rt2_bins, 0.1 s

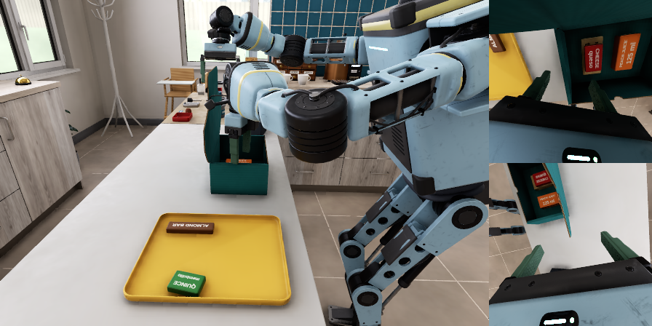R 621 -169 280, -2 31 -95, 99 11 1, 110. L 495 137 127, 1 -1 -100, -23 -97 1, 74. Base. Camera 386 850 430, 12 -90 -42, -99 -14 1

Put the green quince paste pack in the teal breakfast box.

0 128 128 128 128 128 128 0 125 143 127 128 128 114 82 128 128 128
